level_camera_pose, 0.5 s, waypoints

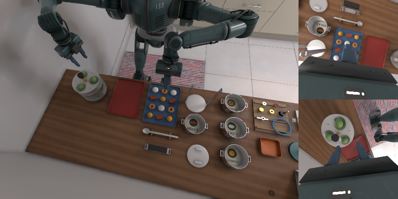R -381 543 444, 1 100 -2, 48 1 88, 48. L 47 588 303, -10 86 -49, -98 0 21, 0. Base. Camera 833, -5 93 37, 100 6 0
R405636361501600498548501588048 L512647326490586451402500521000 B500500500

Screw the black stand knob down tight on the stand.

R408634364501600498548501588048
